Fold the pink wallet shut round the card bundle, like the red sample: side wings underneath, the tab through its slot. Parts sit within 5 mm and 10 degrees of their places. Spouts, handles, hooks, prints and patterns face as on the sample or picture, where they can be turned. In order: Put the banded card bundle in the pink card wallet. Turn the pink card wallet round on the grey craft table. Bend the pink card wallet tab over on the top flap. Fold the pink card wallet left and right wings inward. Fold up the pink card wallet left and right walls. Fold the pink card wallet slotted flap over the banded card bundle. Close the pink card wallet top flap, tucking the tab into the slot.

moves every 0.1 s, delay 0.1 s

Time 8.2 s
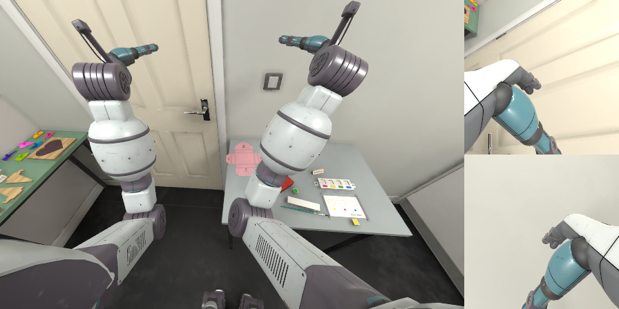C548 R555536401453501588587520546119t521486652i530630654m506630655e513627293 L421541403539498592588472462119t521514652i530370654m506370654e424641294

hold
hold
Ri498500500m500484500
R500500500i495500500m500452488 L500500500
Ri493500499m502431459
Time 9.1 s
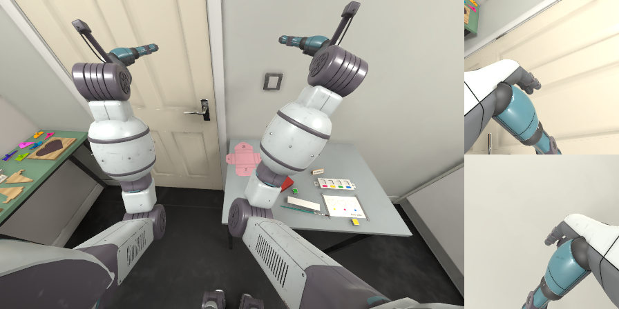C548 R555536401453501588587520546086t522486652i522629653m508556600e513627294 L421541403539497592588472462119t521514652i530370654m506370654e424641295

hold
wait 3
Lt506497501i500497499m500499500
Lt542471502i502484493m500490499
Lt570435487i505467481m500473494
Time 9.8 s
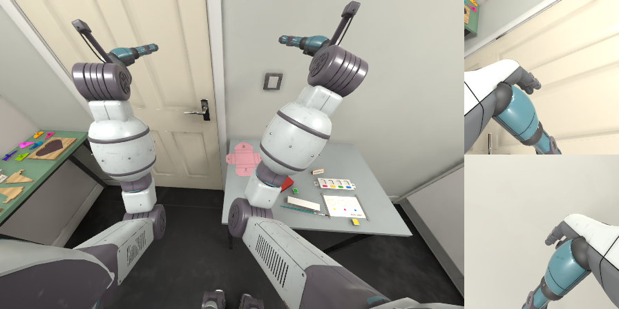C548 R555536401453501588587520546085t522486652i522629653m509554593e513627294 L421541403539497592588472462119t522513652i530370653m506370654e424641294

Lt567402462i507459470m500456483
Lt521392443i505471477m501459480
Lt485419452i503484485m501469478
Lt475456473i501493493
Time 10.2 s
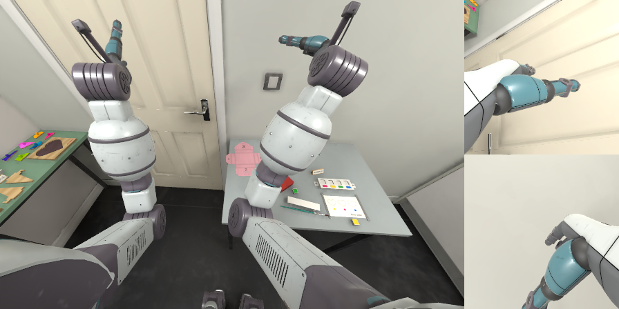C548 R555536401453501588587520546085t522486652i522629653m509554593e513627294 L420541403539497592588472462069t602419620i536332630m506327640e424641295

Lt485485491i500505504m500495495
Lt496504507i498554524m500530521
Lt496520520i495606504m500598523
Lt484533527i494610454m501631475
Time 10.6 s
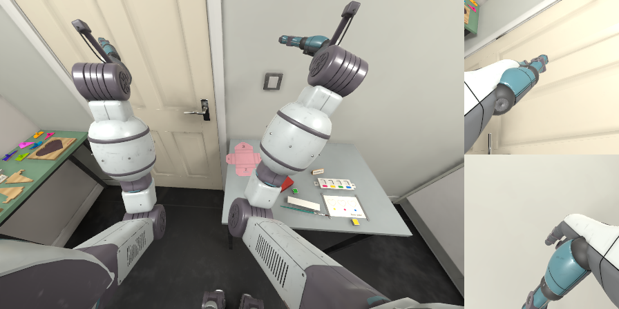C548 R555536401453501588587520546085t522486652i522629653m509554593e513627294 L421541403539497592588472462027t577377596i536340636m507318634e424641294

Lt472537523i495566433m501601430
Lt476524513
Lt484514506
Lt496505501i500499495m500499491
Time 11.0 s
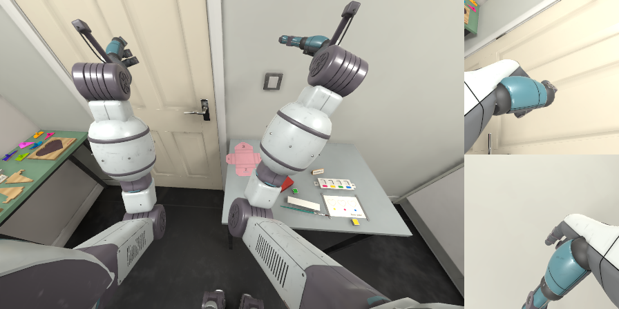C548 R555536401453501588587520546085t522486652i522629653m509554593e513627294 L421541403539497592588473462000t552414625i530449585m508451589e424641295

Lt498503501
Lt499501500
Lt499501501
Lt498500499
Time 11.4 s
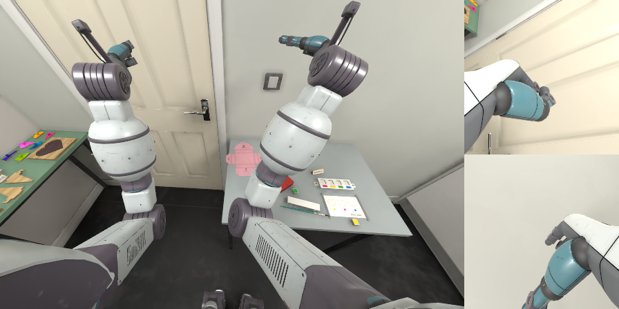C548 R555536401453501588587520546085t522486652i522629653m509554593e513627294 L421541403539497592588473462000t548420627i530448580m508450580e424641294

hold
hold
hold
hold
Lt498499500
hold
hold
hold
hold
hold
hold
hold
hold
Lt498499499
hold
hold
hold
hold
Lt499500500
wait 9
Lt498499500
Lt498498500
hold
hold
hold
R502502500499499498500e511505500 L502504499499501502500t499499499
R503504500499498495500e525510501 L504508498498502504500
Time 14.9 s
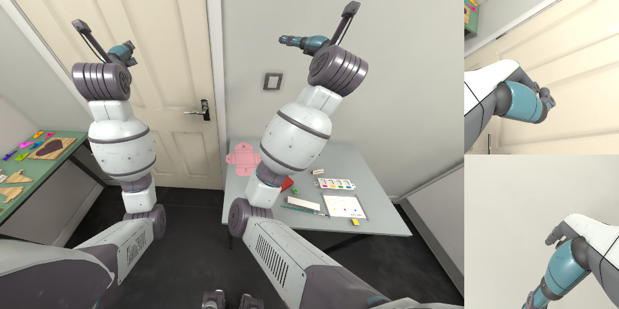C548 R555536401453501588587519546085t522486652i522629653m509554593e513627294 L421541403539498592588473462000t548421627i530447580m508450580e424641295

R507509501498497491500e546517500 L508515497496503507500
R510513501497496488500e561520498 L512520496495505510500
R512514502496494485500e573519496 L513524495494506512500
R512515502496493484500e578515493 L513526494494507513500
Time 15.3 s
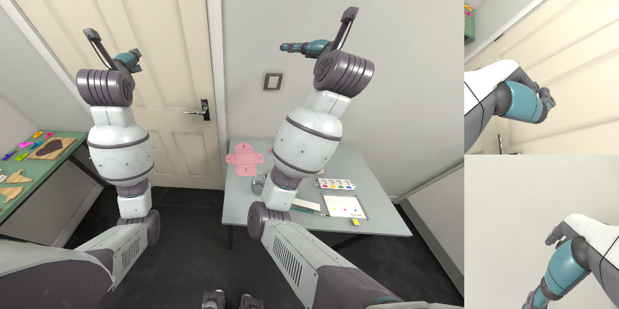C548 R557540401450511586587510549085t522486652i522629653m509554593e528632293 L424548401544507590589480458000t548422627i530447580m508450580e420643290

R512516502497492484500e581512490 L513526494495508513500
R512517501497491484500e581508487 L512526494495508513500
R512518502497491484500e581504484 L511526495495508512500
R512517502498491485500e578498482 L511524495495508512500
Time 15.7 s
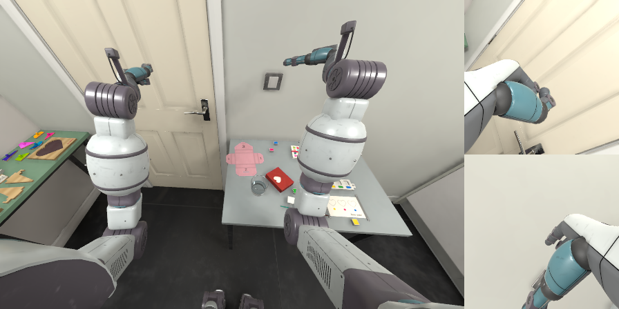C548 R562547402446526580582493557085t522486652i522629653m509554593e559637290 L430559399550522584587493451000t548422627i530447580m508450580e411645282

R513519502498490485500e566497482 L510523496496507512500
R512519502498489485500e552496483 L509522496496506512500
R512518502499490485500 L508522496497506512500
R511517502500490484500 L508522496496507513500
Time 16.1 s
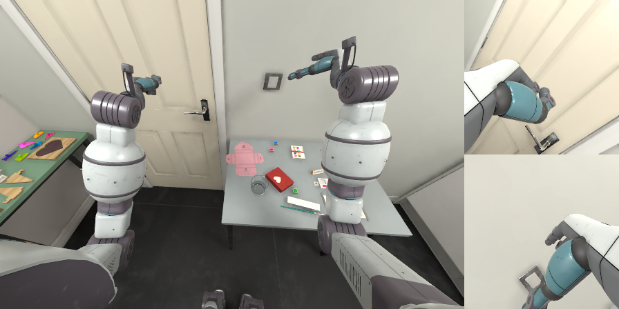C548 R566555402443540572570479568085t522486652i522629653m509554593e585637283 L434569397552535578582504443000t548422627i530447580m508450580e402645275

R510520502500490484500 L507525496496507513500
R510519502500491485500 L507524496496507513500
R510519502500491485500 L508525496495508513500e474491488
R509519502500491484500 L508524497495508513500e473489491
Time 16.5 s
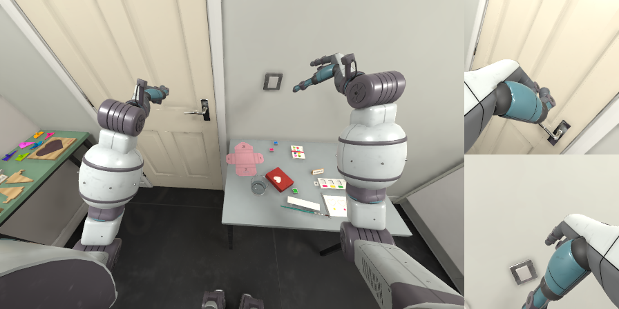C548 R570563403444552565555465576085t522486652i522629653m509554593e600634277 L437579395551548571575515435000t548422627i530447580m508450580e393643269

R508518502499491484500 L507524497495508513500
R508519503498491485500 L507525497495509513500
R508519502499490485500 L507524496494509512500
R508520502499490485500 L506524497495509512500
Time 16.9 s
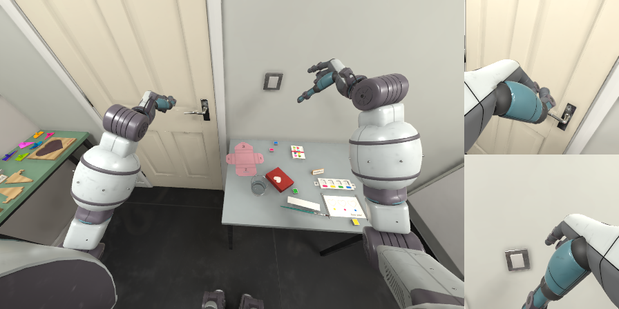C548 R574571403450565557537457582085t522486652i522629653m509554593e613629272 L440590394549562561563524426000t548422627i530447580m508450580e384639265

R507520502498490485500 L507524497495510511500
R508519502498491485500 L507524497495510511500
R507520502499490485500 L507524498495510511500e478483498
R507521502499490485500 L507525498495510512500e479483499
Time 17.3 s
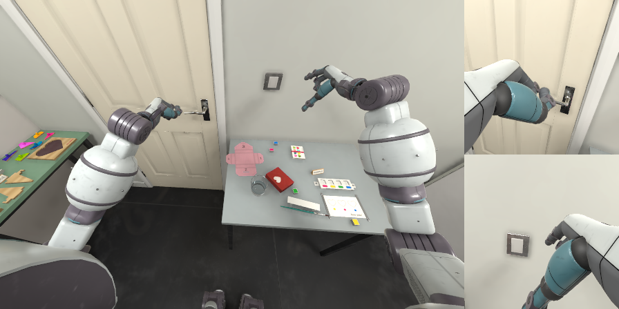C548 R577579403458576549516453587085t522486652i522629653m509554593e623623269 L442600392545574551549527417000t548422627i530447580m508450580e376634264

R507520502500490486500 L507524498496511512500
R507521501500489487500 L507524498495511512500
R508522501501489487500 L507525498495511512500
R508521502501489487500 L507523499496510512500
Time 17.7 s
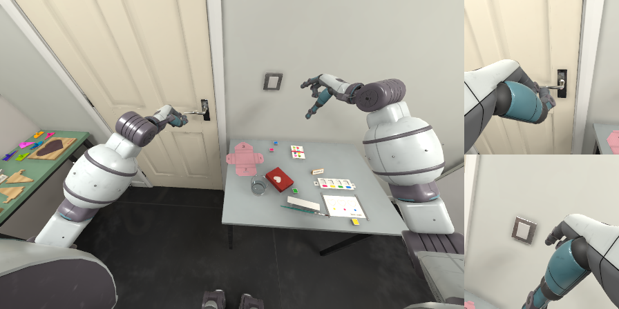C548 R581588404467584543493452588085t522486652i522629653m509554593e631617266 L445611391538584540531529410000t548422627i530447580m508450580e369628264

R507521502501490487500 L508524499496510512500t498498499
R507521501500490487500 L508524499496511513500
R506521501500489487500 L507524500496511513500
R507522501500489487500 L507524500496511512500t499499499
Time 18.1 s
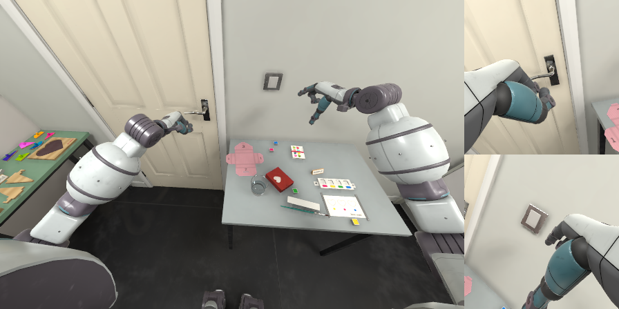C548 R584597404477589540472454584085t522486652i522629653m509554593e635613265 L448621390527591530513528405000t548421627i530447580m508450580e365623267

R506522501500489487500 L508524500496512511500
R507522501500489487500 L509525500496512511500
R507523501500489487500 L509527500496513512500
R508524501501488488500 L510530500496514513500
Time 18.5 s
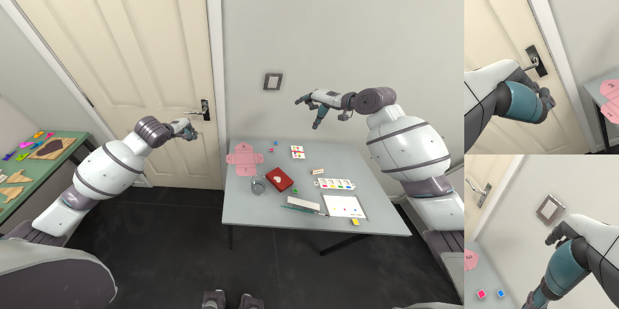C548 R587606405488592538451461578085t522486652i522629653m509554593e638609265 L451631390516596522493523403000t548422627i530447580m508450580e363619271

R507524501501488489500 L511530501496515513500
R507523501501489490500 L512530502497515512500
R507523501501489491500 L512530502496516512500
R508523500501489492500 L512531501496516512500
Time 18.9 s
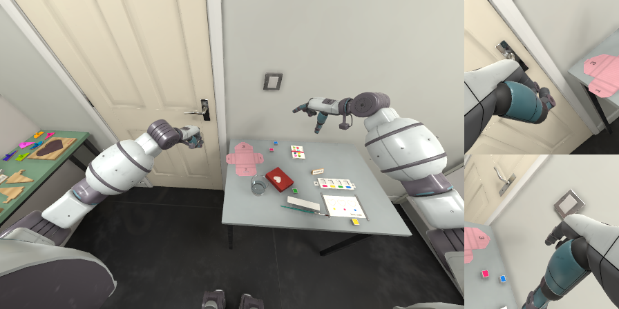C548 R590615405496593538434469569085t522486652i522629653m509554593e640607265 L454643390502599516470516406000t548422627i530447580m508450580e364617277

R509526500501487492500 L511530502495515512500
R510529500502486492500 L512530501495515512500
R511534501503485491500 L511526502495513510500
R512536500504484490500 L510522501496511508500
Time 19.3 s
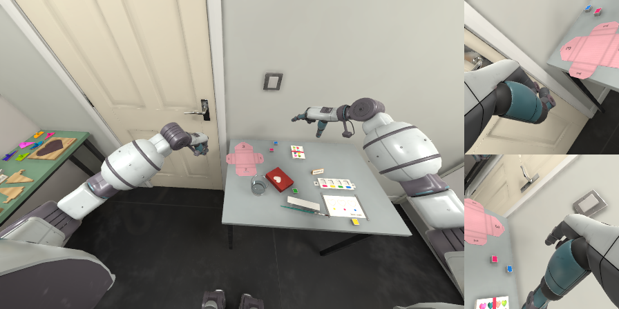C548 R594626405499592540420476554085t522486652i522629653m509554593e640607266 L458655390487599511449502414000t548422627i530447580m508450580e368616283

R512537500504483489500 L507516501497508506500
R512536500505484489500 L504510500498506504500
R511535500505485489500 L502504500
R510534499504486489500 L501501500
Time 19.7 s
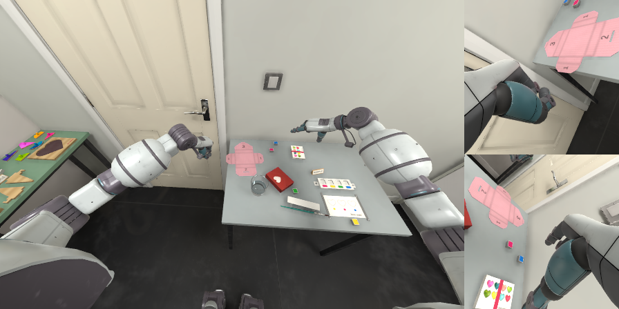C548 R599641405503589546407486533085t522486652i522629653m509554593e638608266 L460661391480598509440495420000t548422627i530447580m508450580e371616288

R509530500503487490500
R508525501503489491500
R506518500502492494500
R504512500501495496500
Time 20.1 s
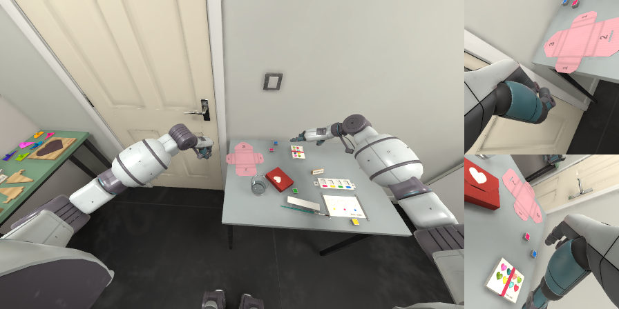C548 R603652406506586551401498516085t522486652i522629653m509554593e636610267 L461661391480598508440495420000t548422627i530447580m508450580e371616288

hold
R500502500500500499500
hold
hold
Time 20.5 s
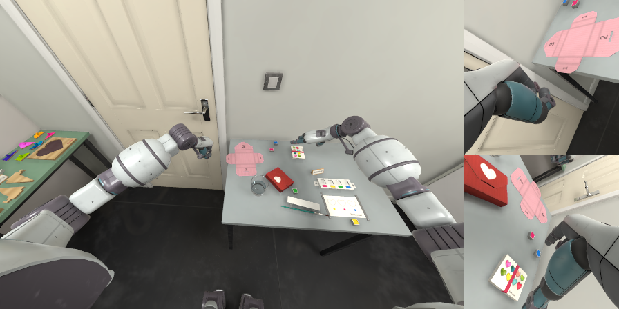C548 R603654405507586551401500513085t522486652i522629653m509554593e636610268 L461661391480598508440495420000t548422627i530447580m508450580e371616288

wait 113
R501501501i500498501
R501509505t500503501i500489502
R502519511t500507501i500488502
R503532517t500510501
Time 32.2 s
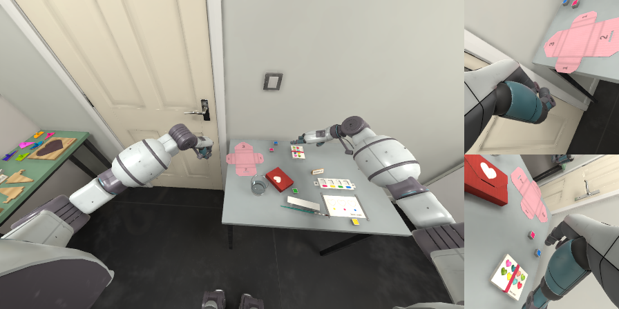C548 R604655406507586551401500514083t522487652i522626654m509554593e635610268 L461661391480598508440495420000t548422627i530447580m508450580e371616288

R504540521500501500500t500506501i500496500
R503542520t499505500
R503538516t500503500i500497500
R502528509t500512501i500489501m500500497
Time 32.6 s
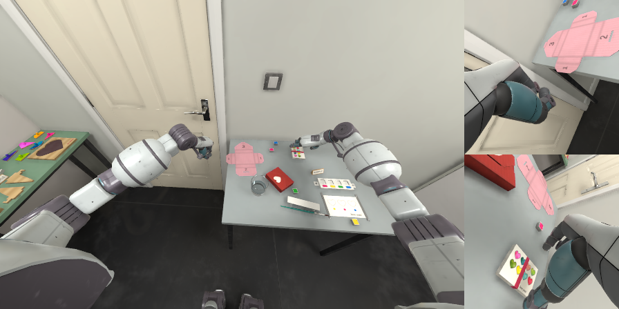C548 R605670413506586551401499514069t522496653i522616655m509554593e627614275 L461661391480598508440495420000t548422627i530447580m508450580e371616288

R501522502t500501500i499501500m500501500
R500515499t500500499
R501511499t500497499m500500501
R500506500
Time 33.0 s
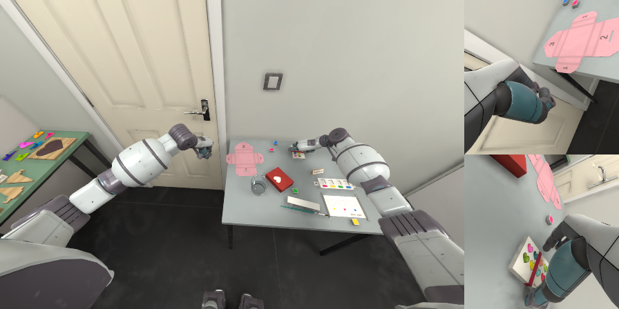C548 R605680415507586551401499514063t521501654i521614655m509555593e623617278 L461661391480598508440495420000t548422627i530447580m508450580e371616288

hold
hold
hold
R499501500t500503500i500499500
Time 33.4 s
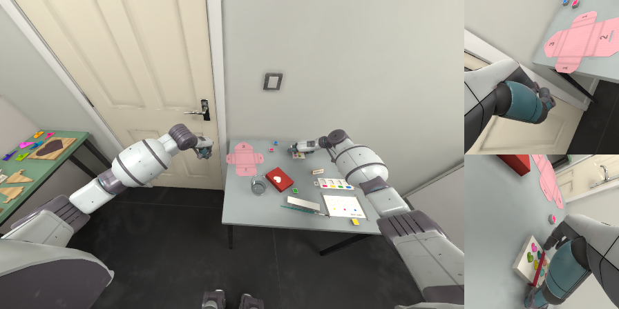C548 R605681415507586551401500514065t522500653i521616655m509554593e622617278 L461661391480598508440495420000t548422627i530447580m508450580e371616288

R499502499t500507500i500496500
Rt500510500i500492500
Rt500511500i500490500
R499500500t500505500i500489500
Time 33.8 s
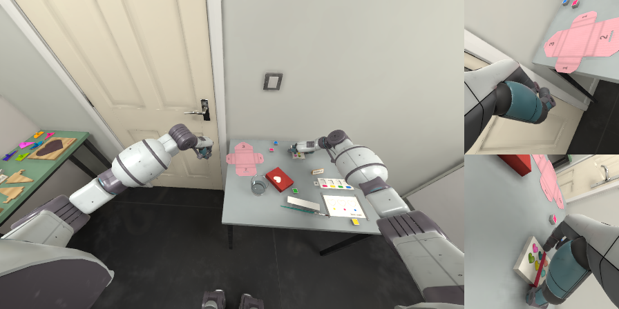C548 R605682415507586551401500514055t521507653i521610655m509554593e622617278 L461661391480598508440495420000t548422627i530447580m508450580e371616288

Rt500504500i500496500
Rt500504500i500496500
Rt500502500i500499500
Rt501505500i501494500m500500498
Rt501509500i501489499m500499496
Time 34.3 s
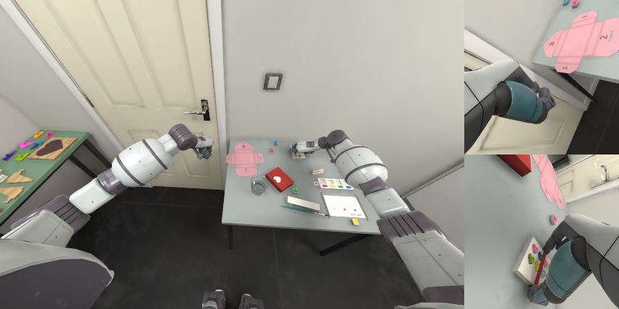C548 R605682415507586551401500514047t521512653i521604655m509554593e622617278 L461661391480598508440495420000t548422627i530447580m508450580e371616288

Rt501511500i501488499
Rt501514499i501487499m500500496
R500497500m500500496
R499491500500501500500m500500496
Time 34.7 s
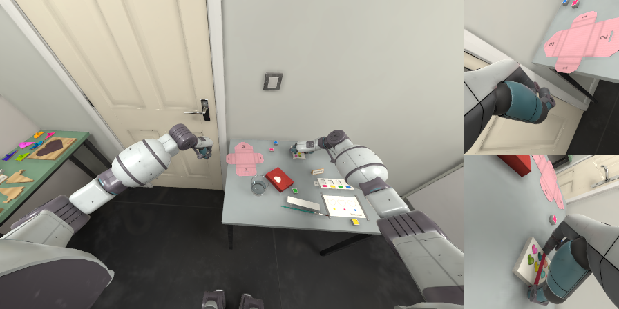C548 R605682415507586551401500514045t521512653i521601654m509554588e622617278 L461661391480598508440495420000t548422627i530447580m508450580e371616288

R493475500499503500500m500500496e512494495
R485461499498507501500e516491493 Le498497502
R476455497497511502500t500513500m500500496
R469460496496513503500
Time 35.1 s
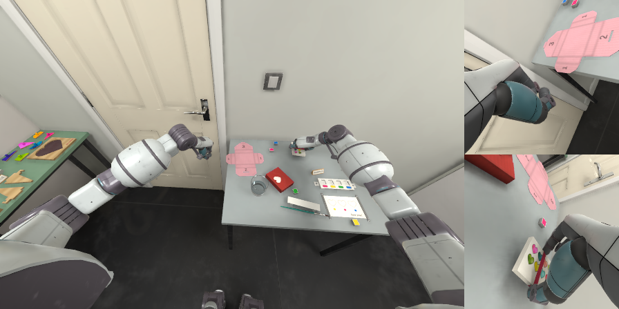C548 R601671414510587549402500521045t521512653i521601654m509554583e626615276 L461661390480598508440495420000t548422627i530447580m508450580e371616288

R467476496496514503500t500512500i501489500m500501497
R467492497497514503500
R467499497497515502500t501513499i502488499m500501498
R466499498497516502500
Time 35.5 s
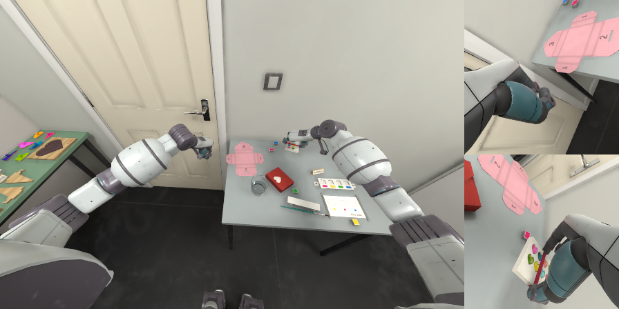C548 R589663413516589542408498540045t521513653i521602655m509555580e628615274 L461661390480598508440495420000t548422627i530447580m508450580e371616288

R463498497498517501500
R462500496498517501500
R461500496498518501500
R461499497498518501500
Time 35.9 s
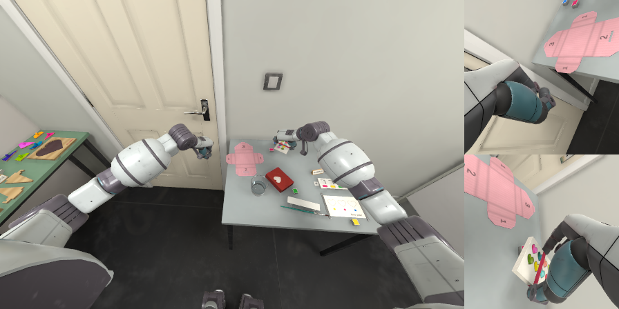C548 R574662411524591534420499560045t522513653i522602654m509555579e622620274 L461661390480598508440495420000t548422627i530447580m508450580e371616288

R461500497498518500500
R461500497499519499500
R461500497499519498500
R461500497499518498500
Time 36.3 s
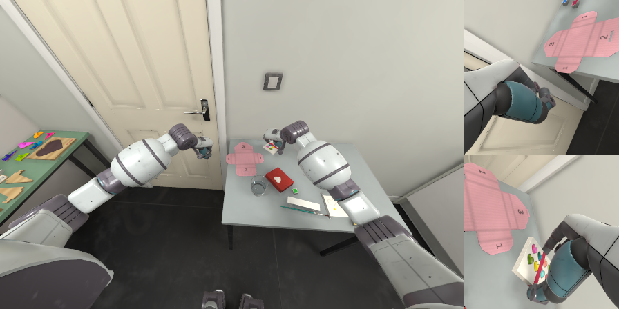C548 R559662410531592525438500579045t522513653i522602654m509555579e611627277 L461661390480598508440495420000t548422627i530447580m508450580e371616288

R462499497500517498500
R463500497500517497500
R464501496501517496500
R466501497501516496500
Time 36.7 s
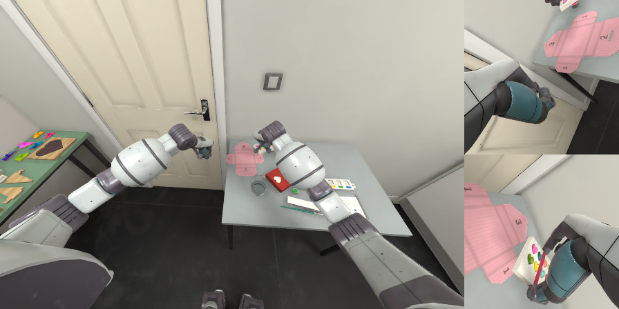C548 R545662408539591516459502591045t522513653i522602654m509555579e595633281 L461661390480598508440495420000t548422627i530447580m508450580e371616288

R468501497501515497500
R470502498500513497500
R471508497501513496500
R472515498501513496500
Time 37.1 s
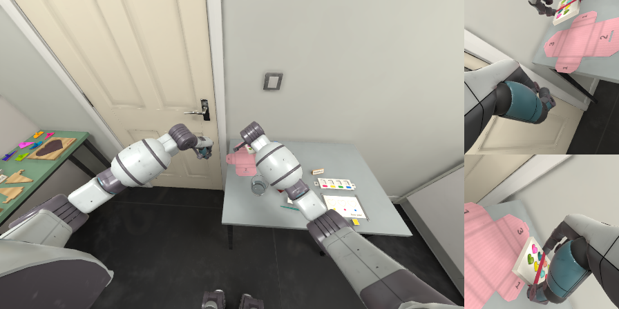C548 R532663407545589508478502597045t522513653i522602654m509555579e580637285 L461661390480598508440495420000t548422627i530447580m508450580e371616288

R472525498501512496500
R474529498501511496500
R480528498501509496500
R486521498502506497500
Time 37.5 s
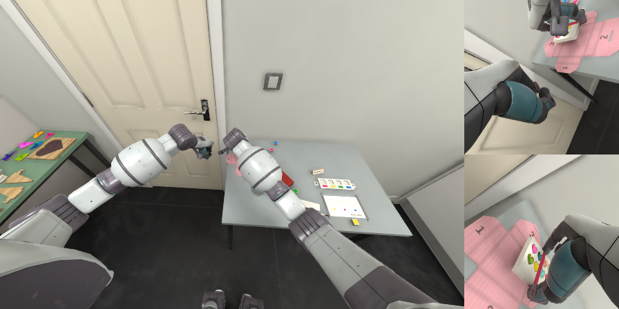C548 R522672406550587502495501600045t522513653i522602654m509555579e565639287 L461661390480598508440495420000t548422627i530447580m508450580e371616288

R493512499501503499500
hold
hold
hold
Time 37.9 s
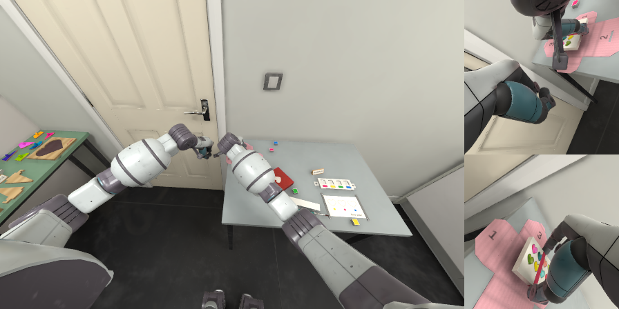C548 R520676406552586500499500600045t522513653i522602654m509555579e560639287 L461661390480598508440495420000t548422627i530447580m508450580e371616288

hold
R499503500
R499506499
R499509498
R500510499e502500499
